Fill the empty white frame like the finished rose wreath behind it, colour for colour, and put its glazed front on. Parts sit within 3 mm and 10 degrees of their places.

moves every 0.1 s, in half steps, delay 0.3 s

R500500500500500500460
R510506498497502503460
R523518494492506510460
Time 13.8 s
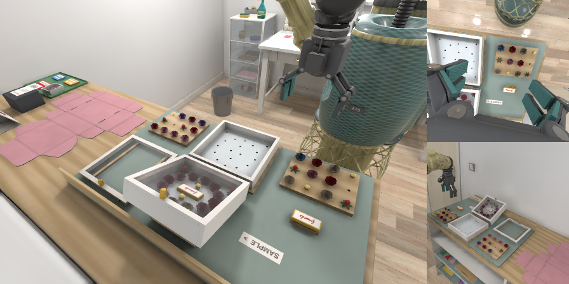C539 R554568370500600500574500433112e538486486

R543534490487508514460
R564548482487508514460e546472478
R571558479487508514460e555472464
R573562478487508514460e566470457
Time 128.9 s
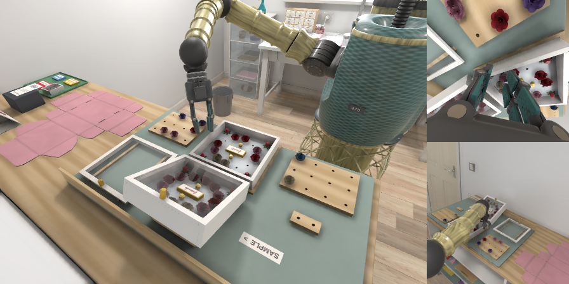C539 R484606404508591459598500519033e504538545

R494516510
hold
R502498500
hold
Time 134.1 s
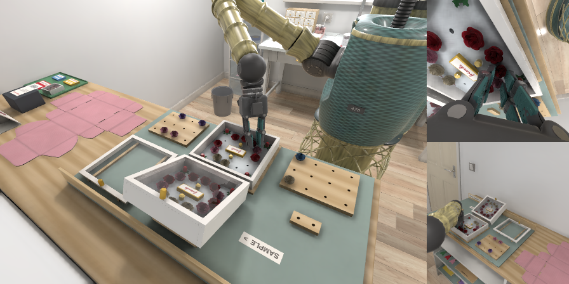C539 R528617395506591459599500513021e507523530

hold
hold
R500494500
R500474500
R494456501500504500500
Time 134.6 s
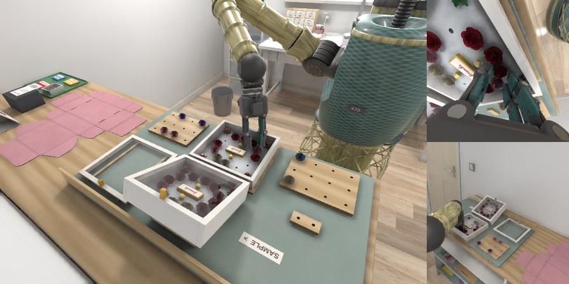C539 R528617395506591459599500513031e507523530

R459458510500516500500e507498529
R420472517500530500500e505508538
R398488523500536500500e505510536
R393496524500536502504e505508528
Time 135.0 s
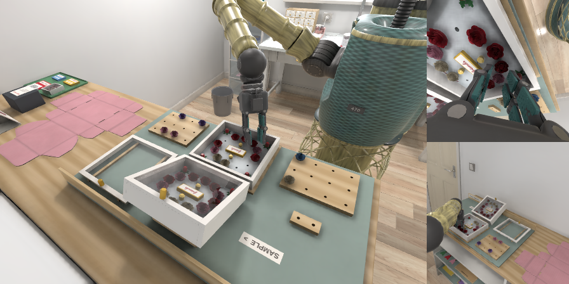C539 R527612395505591459599500512031e508522532

R393498526500536502500e504506526
R393500526500538500500e503506522
R391500527500538500500e503502514
R391500525500536502500e503498505
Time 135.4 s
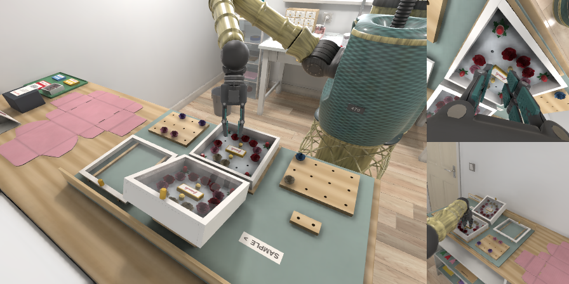C539 R507608400495591459599499487034e509524540

R391498525500538502500e502496500
R393500526500538502500e501496496
R395500526500538502500e502494489
R405502523500534502500e500492484
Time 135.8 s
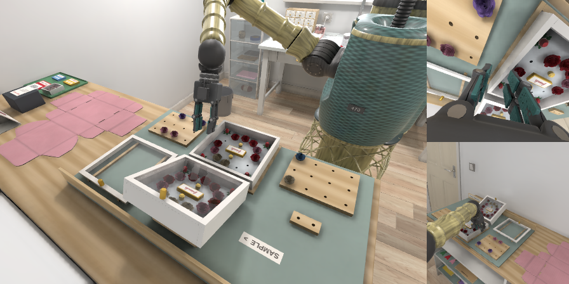C539 R484608406485591461592499461035e509526543

R432508517500522502500e497498486
R461516509e494504491
R484514504e495506495
Re500500498
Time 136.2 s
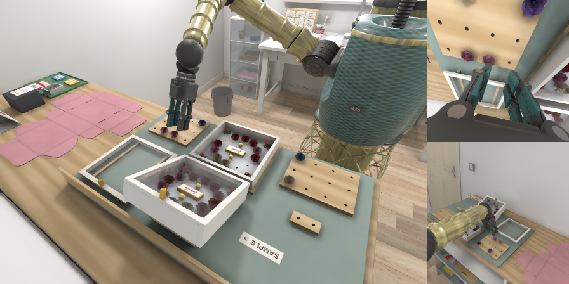C539 R461608412475591467578499437035e509525542

R501498498500500502500
hold
hold
hold
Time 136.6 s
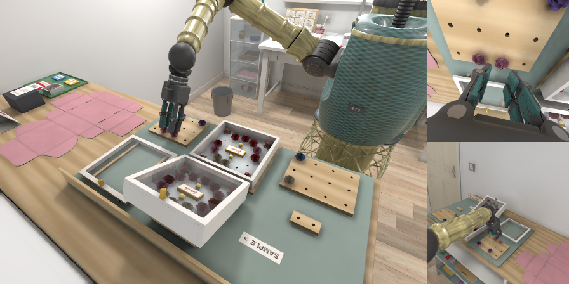C539 R456611413473591468576499435035e508526541

hold
hold
hold
R502518500
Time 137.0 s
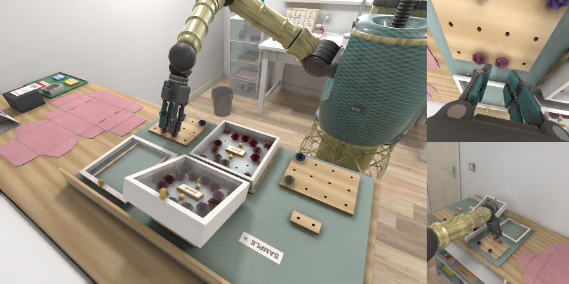C539 R456611413473591469576500435035e509526541

R502534500
R502532500e493510496
R500520500e493510498
R500508500e496506499
R502502500
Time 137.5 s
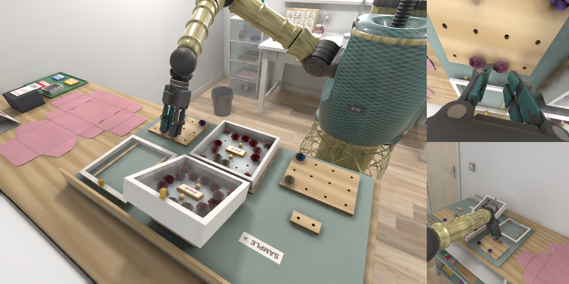C539 R456616413473591469576500435035e508526540

hold
hold
R500498500500500500484
hold
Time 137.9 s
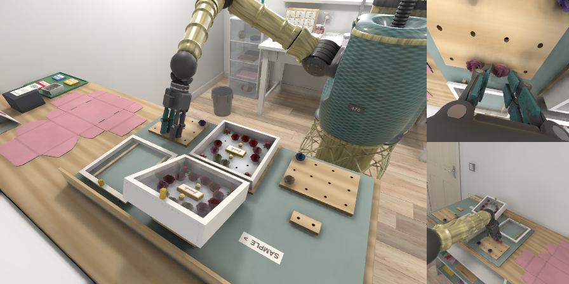C539 R456618413473591469576500435035e507528540

hold
hold
R502496500
R502480500
R508462498
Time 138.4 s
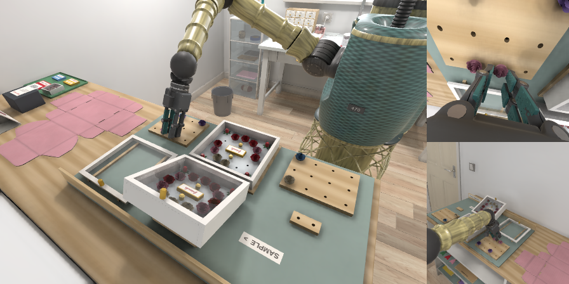C539 R456618413473591469576500435026e507528540

R529444493
R555440489e520472505
R578454483e521470501
R590476482e519468493
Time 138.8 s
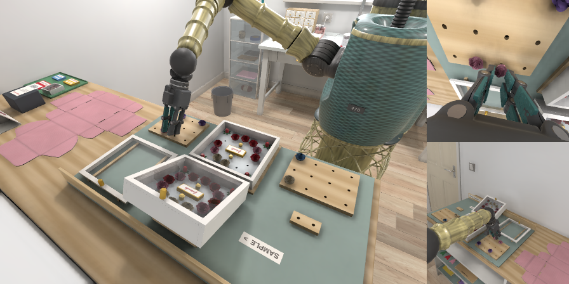C539 R456614413473591468576500435022e508526541

R596490479e518466487
R596498479e518466481
R596506481e517468477
R594514481e514470474
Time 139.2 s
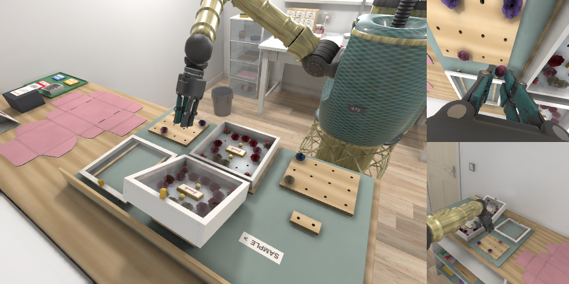C539 R472604410473591469575500434022e513519541

R584526482e510474467
R570536485e506480466
R543536492e499492471
R519530495e494502483
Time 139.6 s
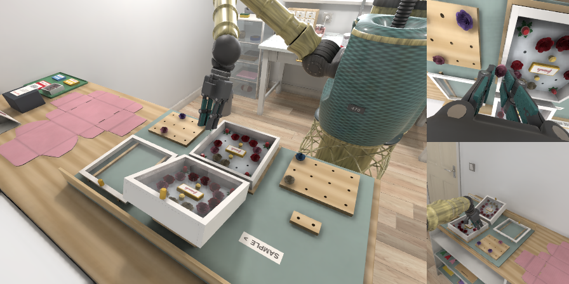C539 R492605405472591469575500434021e517511536

R506518499
hold
hold
hold
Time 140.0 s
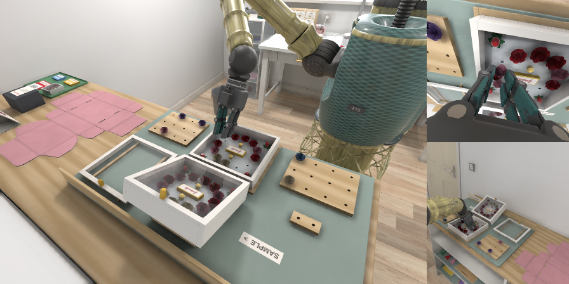C539 R502612403472591469575500434021e517509530

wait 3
R500502500
R500506500
R500510500
R500510500
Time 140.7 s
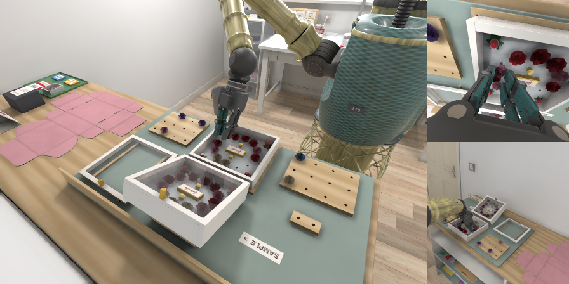C539 R503613403473591469576500434021e517509530

R502512500
R502512500
R500508500
hold
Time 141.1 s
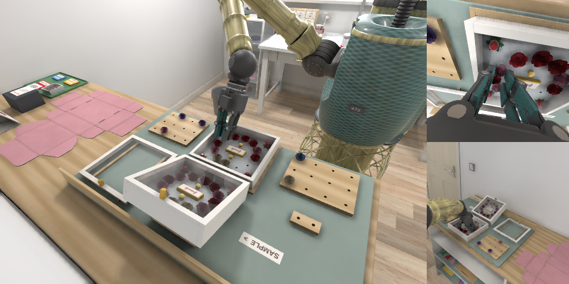C539 R502615403473591469576500434021e516509529

hold
R500500500502500500510
hold
hold
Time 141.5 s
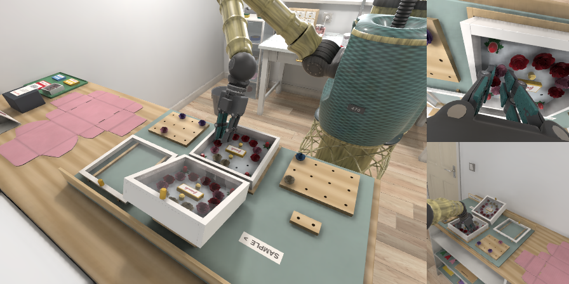C539 R503617403473591469576500434021e516509528

hold
R500486500
R498462500
R479446505498508500500e511496526
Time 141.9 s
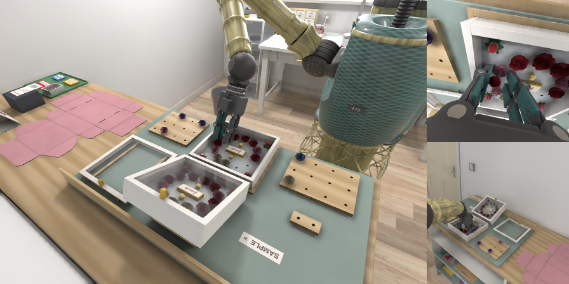C539 R502617403473591469576500434032e516509528

R446442515500520500500e509498529
R417454524500528500500e508498523
R402476528500532500500e503502512
R395494532500534502504e497506503
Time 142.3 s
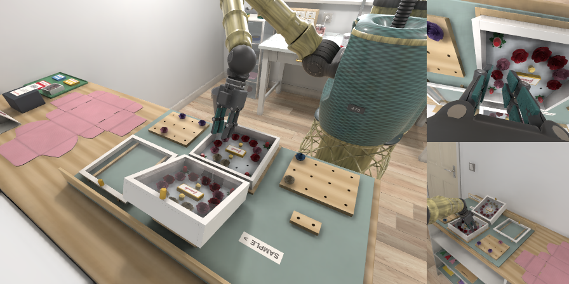C539 R501610404472591469574500433032e518508531

R393506532500532502500e493508496
R393512532500532500500e489508490
R395514532500532500500e488508484
R396514531500532502500e487508481
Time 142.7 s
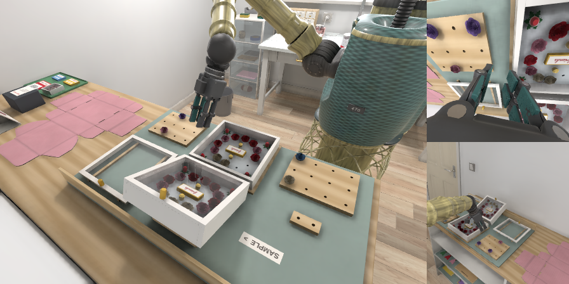C539 R480604410466591477557500418032e518509535

R400514530500534502500e488508474
R419516524500534502500e490504469
R450522516500532502500e495496462
R477518508501524504500e498492467
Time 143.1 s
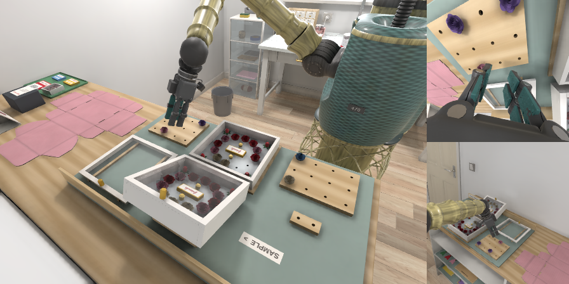C539 R457607417462591485536500407036e515512532

R494508501
hold
R500500500500500500500
hold
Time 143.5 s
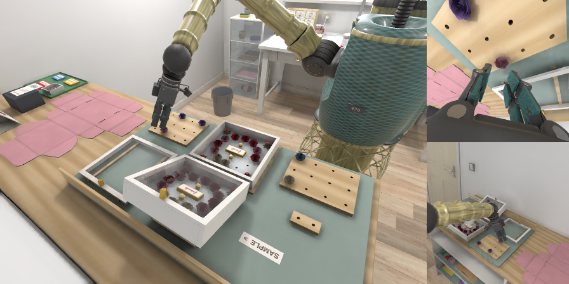C539 R445611421459591494514500401036e514512526

hold
hold
hold
R502516500
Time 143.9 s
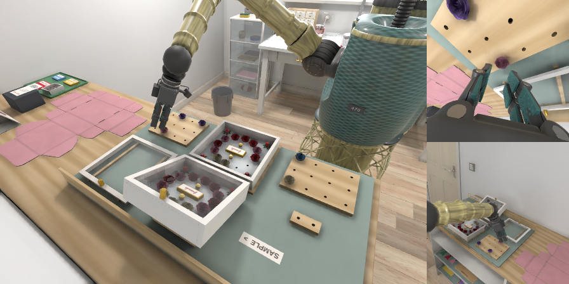C539 R444611421459591495513500401036e514512525

R502534500
R500532500
R500520500
R502508500
R502502500
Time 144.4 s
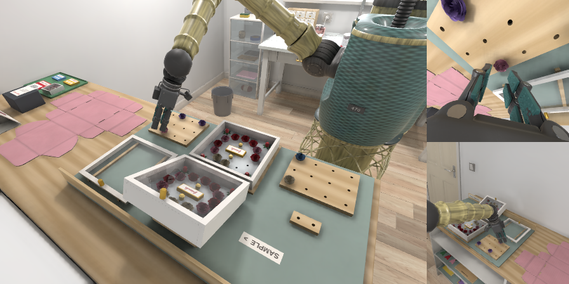C539 R444615421459591495513500401036e513512524

hold
R500498500500500500484
hold
R502498500
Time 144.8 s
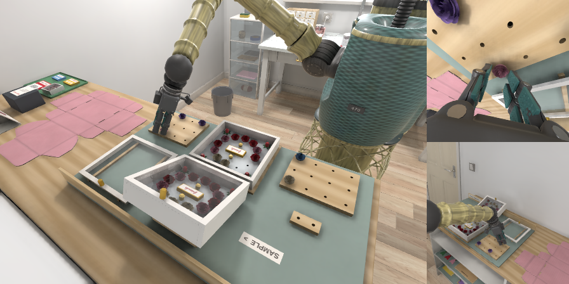C539 R444618421459591495513500401036e512513523

hold
R502496500
R502476500e504498507
R505454497e509490510
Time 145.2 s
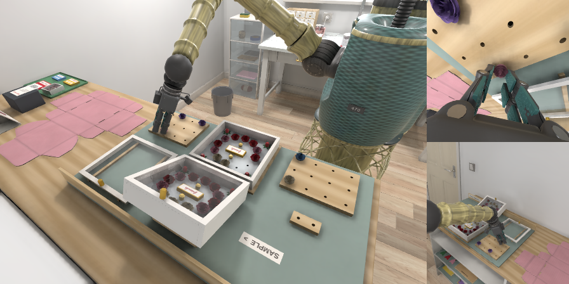C539 R444618421459591495513500401025e512513523

R527442483e516478500
R554444466e523466486
R575462451e525464469
R585484444e522466456
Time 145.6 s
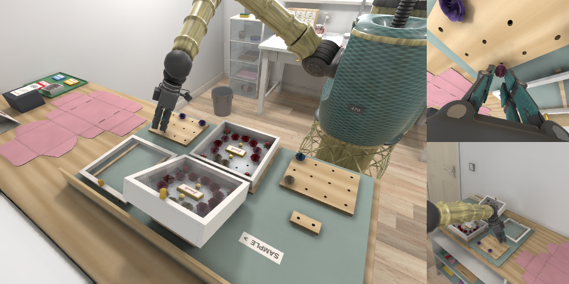C539 R445613421459591495513500401022e513512525

R589498443e521468450
R589500443e520470448
R589500443e522472445
R589500443e521474443
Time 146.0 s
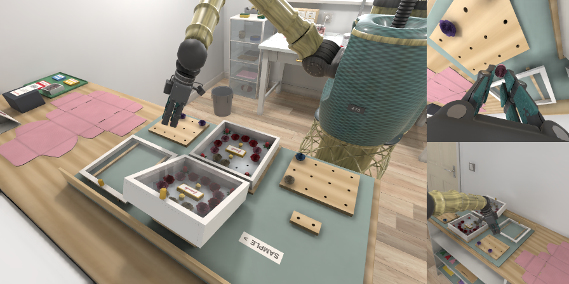C539 R459604412459591495513500401022e519504519

R589500443e523474443
R587498444e527476440
R589500443e528478438
R589500443e528480438
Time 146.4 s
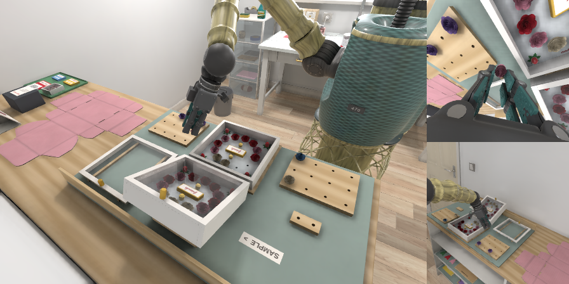C539 R478605399458591495512501401021e524497507

R587502444e529482435
R588506446e531484433
R582518449e527490432
R569532454e521498433
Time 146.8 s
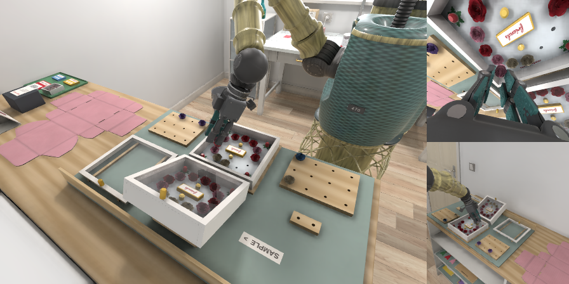C539 R498605387458591495512501401021e530492493

R542538471e510506448
R519532487500500498500
R505518497
hold
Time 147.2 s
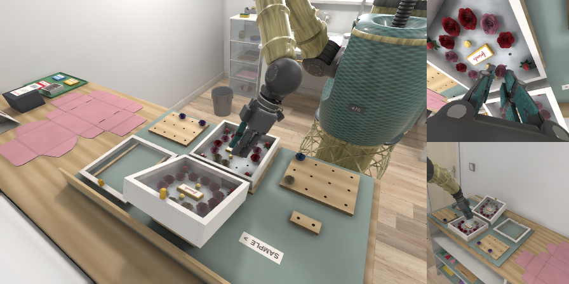C539 R515608375458591495512501401021e536489478

hold
hold
hold
hold
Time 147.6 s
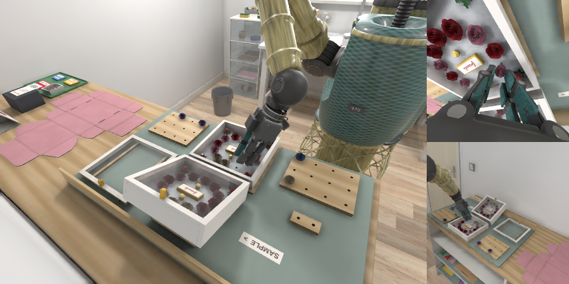C539 R517613373459591495512501401021e536490474

hold
R502502500
R502506500
R500510500
R500512500
R500512502
R502512501
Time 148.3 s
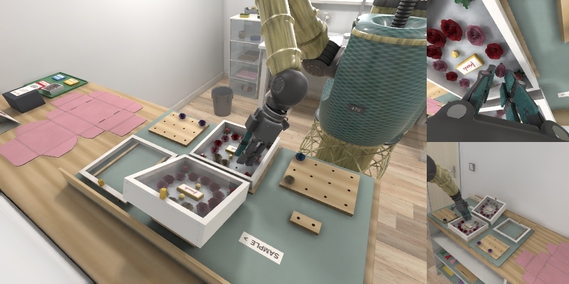C539 R518614373459591495512500401021e536490473

R502508500
hold
hold
R500500500500500500511
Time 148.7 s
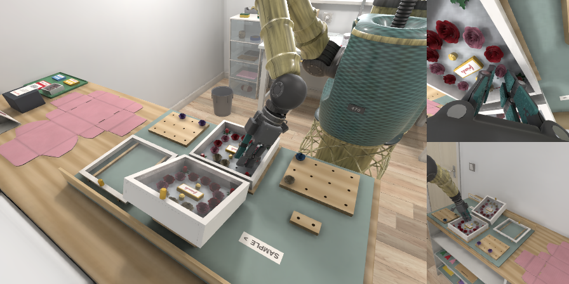C539 R518616374459591495512500401021e536491472

hold
hold
hold
R500496500
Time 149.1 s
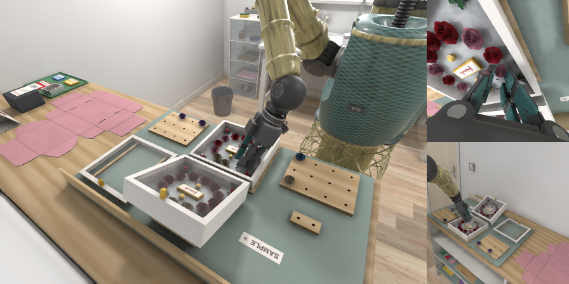C539 R518617373459591495512500401026e536491472

R504476499e503496512
R511456495500502500500e510488514
R535452481500516500500e532480486
R559460465500530502500e552478450
